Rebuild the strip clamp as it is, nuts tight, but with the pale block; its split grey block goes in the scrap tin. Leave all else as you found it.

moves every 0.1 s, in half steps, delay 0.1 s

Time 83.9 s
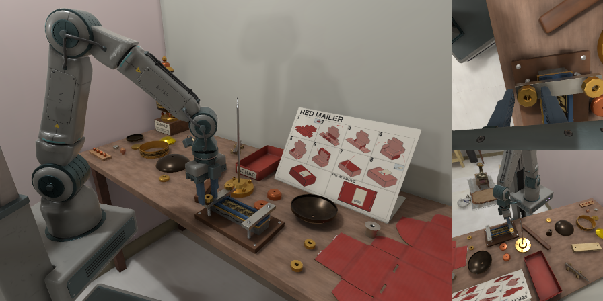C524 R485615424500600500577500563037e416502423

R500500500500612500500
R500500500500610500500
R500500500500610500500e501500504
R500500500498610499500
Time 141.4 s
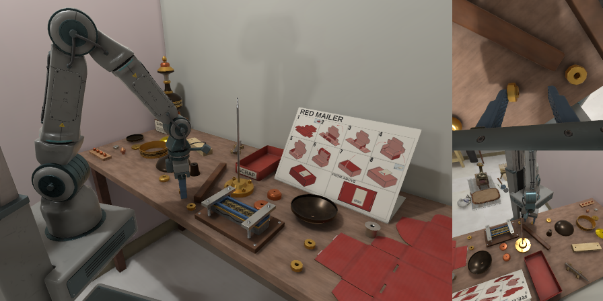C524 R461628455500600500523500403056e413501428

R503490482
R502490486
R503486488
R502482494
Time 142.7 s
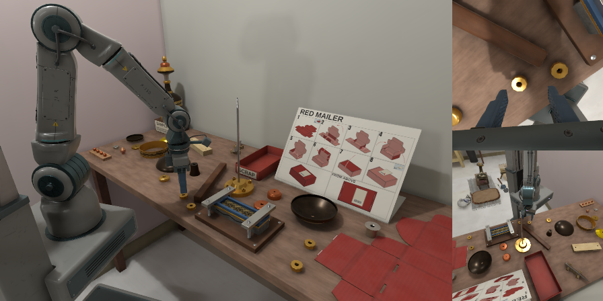C524 R462620451500600500523500403056e404498426

R563436462502458501500
R579458450500456500500
R591480443500456500500
R594494441500458500500
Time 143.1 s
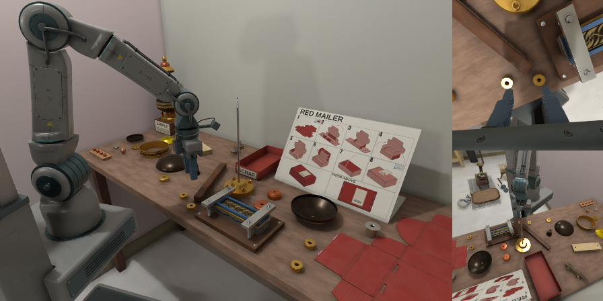C524 R473606445500600500549500413039e403498424

R586510447500460500500
R570520458500466500500
R543528475500476500500
R518528488499488498500
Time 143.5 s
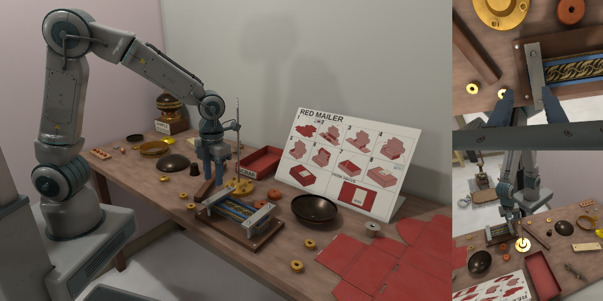C524 R490607434499600501571501429039e417502421

R502520501
hold
R498500499500500500500
hold
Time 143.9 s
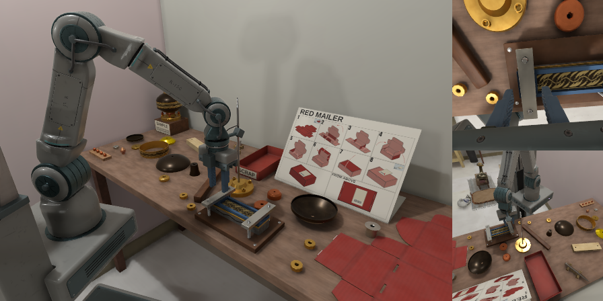C524 R492611433500600500574500433039e420503420

hold
R500520500
R500538500
R500542500
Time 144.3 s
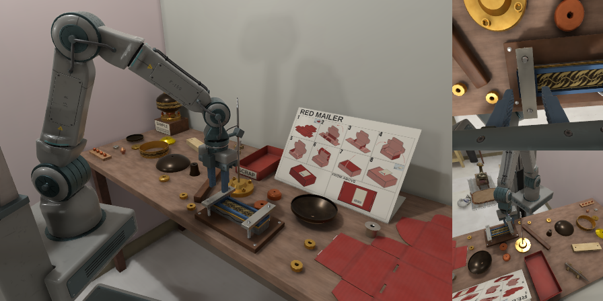C524 R492611433500600500574500433039e421503420

R500530500
R500516500
R500508500
hold
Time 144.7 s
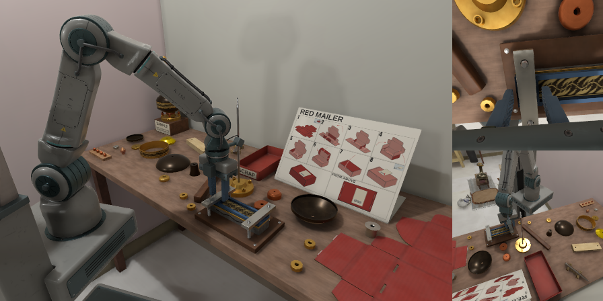C524 R492619433500600500574500433039e425505420

hold
R502500501500500500461
hold
R500500500
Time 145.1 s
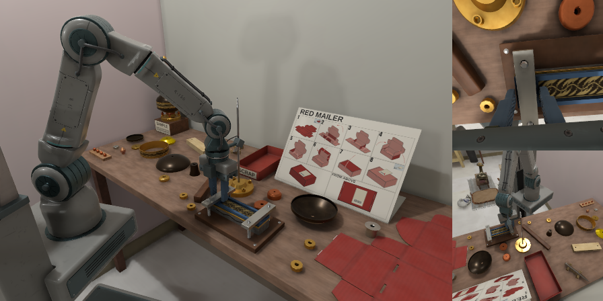C524 R492619433500600500574500433024e425505420

hold
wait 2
R500488500
R499474502
R494454513
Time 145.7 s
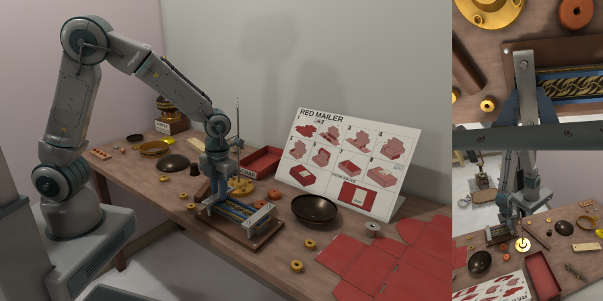C524 R493618433500600500574500433024e425505420

R488444528500498500500
R474454563
R466476590500498500500
R464494606500498500500
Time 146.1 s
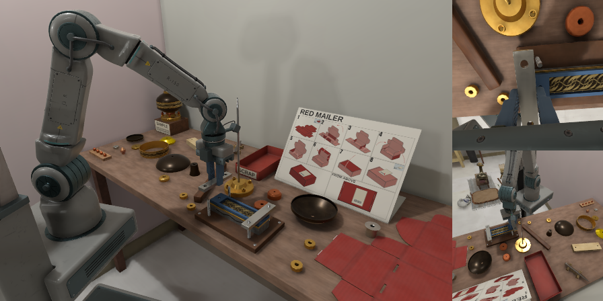C524 R489609441500600500575500434024e418502422

R467498609500498500500
R471498610500498500500
R476498614500496500500
R482500613
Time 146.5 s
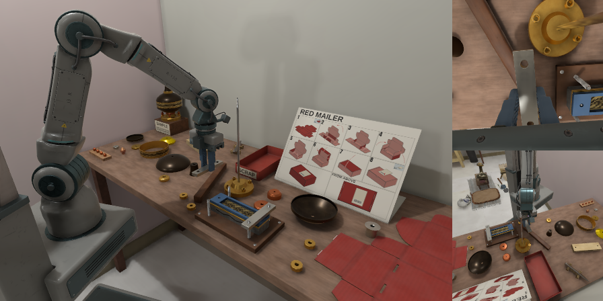C524 R482608463500600500576500435024e416502428

R487500613e531516530
R492500614502498501500
R499498614
R503498615500496500500
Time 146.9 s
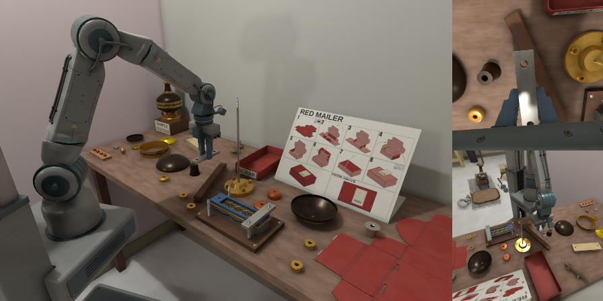C524 R479609486500600500577500436024e422505435

R507500614
R511508613
R515522608502498499500
R515550587
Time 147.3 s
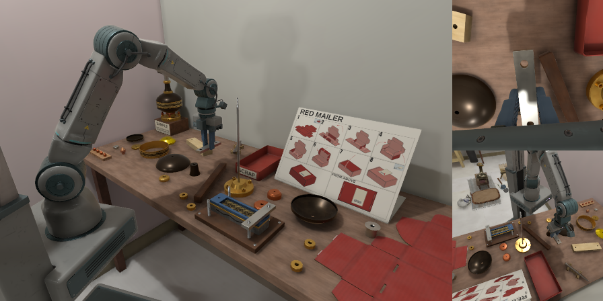C524 R480610509500600499578500437024e430511446

R512576560
R506590529500498500500
R502586507
R501564498
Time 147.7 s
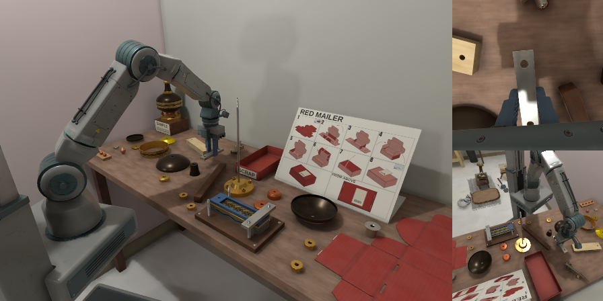C524 R482625520500600500579500439024e438521457

R501540496
R501518498e511508499
R500506500500500500513
hold
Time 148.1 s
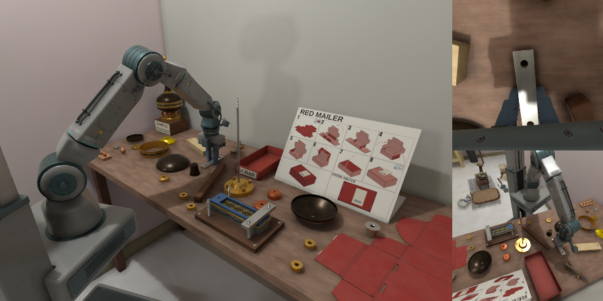C524 R482632520500600500579500439024e442524459

hold
R498500499
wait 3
R500478500
R501450498
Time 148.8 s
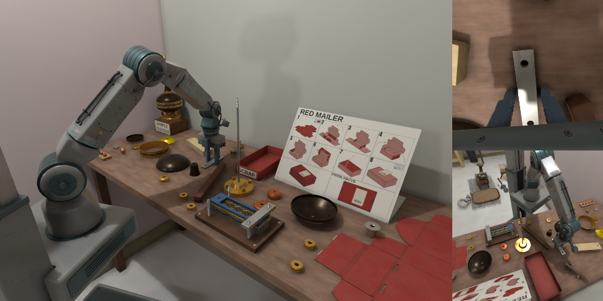C524 R482633520500600500579500439037e442525459

R499416498
R497398489500502500503
R489398466
R481414434
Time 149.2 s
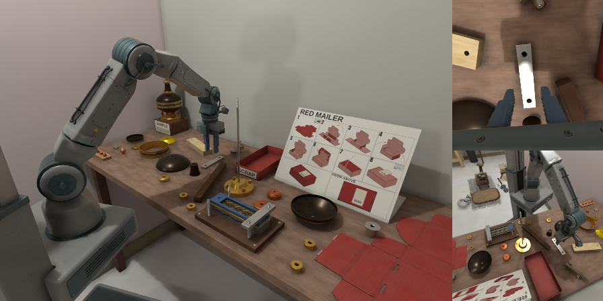C524 R482618519500600500579500438037e437519455

R474444407
R473470390500502500500
R477490383
R484496381
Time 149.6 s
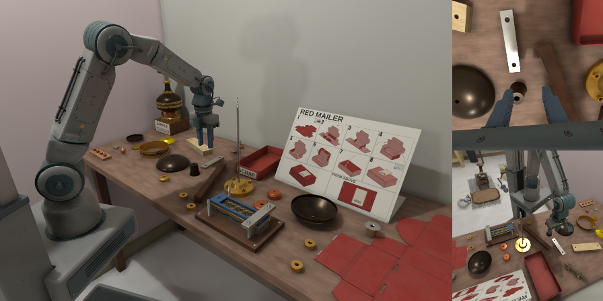C524 R478606503500600500578500438040e425508443

R490500381499502502500
R497500379
R507500379
R515500382498502499500
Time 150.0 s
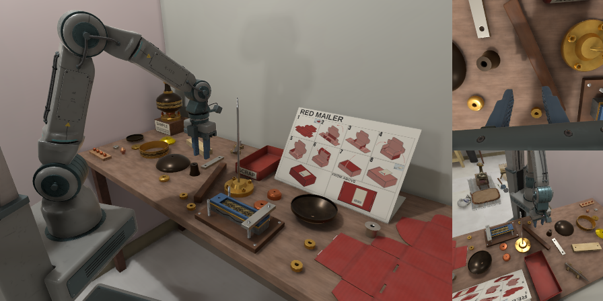C524 R476605475500600501577500437040e415502433

R525500384
R533500385500502500500
R542500387e513504468
R551500392499502502500e524508467
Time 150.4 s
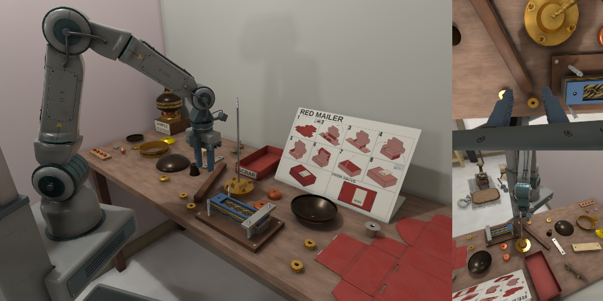C524 R482605452500600501577500436040e411500427

R559500396e536512469
R566500400498502499500
R573500404
R580500410500502500500
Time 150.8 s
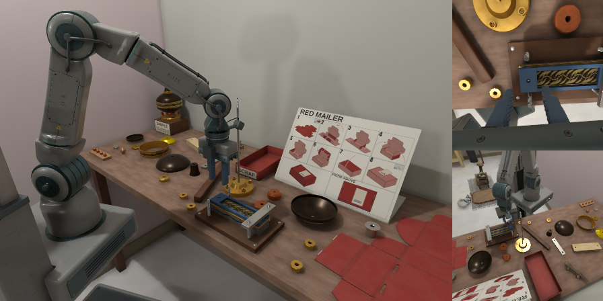C524 R494605431500600500576500435040e418502420

R585500414500502500500
R588502419
R584508430
R575518442501502498500
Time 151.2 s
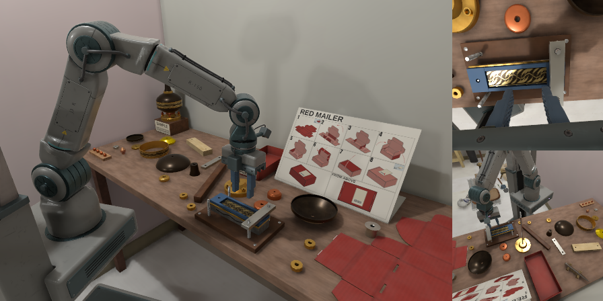C524 R512605414499600500575501434040e431509414

R548526464
R519530485
R502520499498500499500
hold
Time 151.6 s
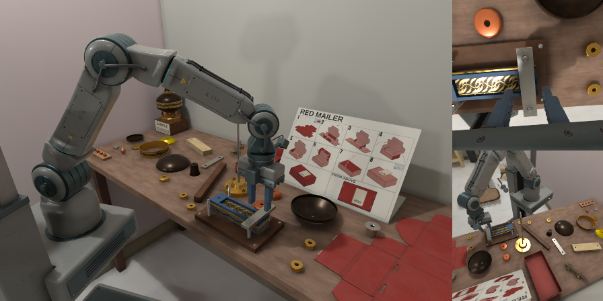C524 R520610408500600501575501433040e440515411

R500502500
hold
hold
R500518500
